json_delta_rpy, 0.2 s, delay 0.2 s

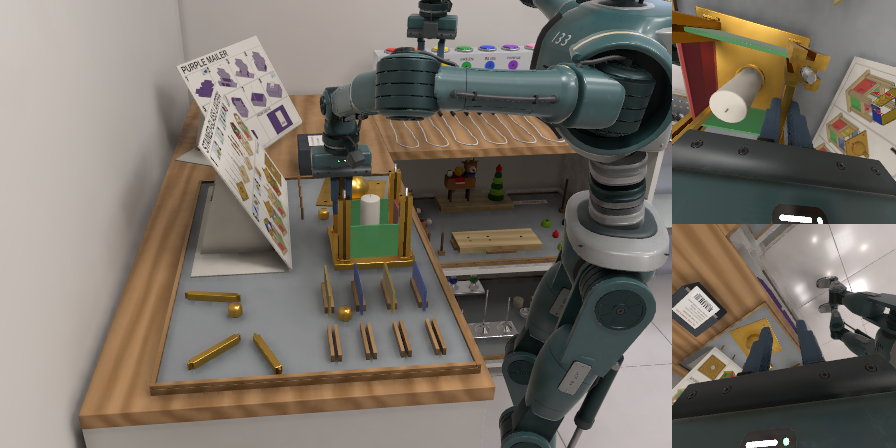R 382 -326 285, 0 0 -100, -100 1 0, 32. L 489 115 112, 0 0 -100, 94 34 0, 11. Base. Camera 206 1215 665, 23 -86 -46, -97 -25 -1

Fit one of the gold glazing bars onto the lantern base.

{"left": {"grip": 0.22}}
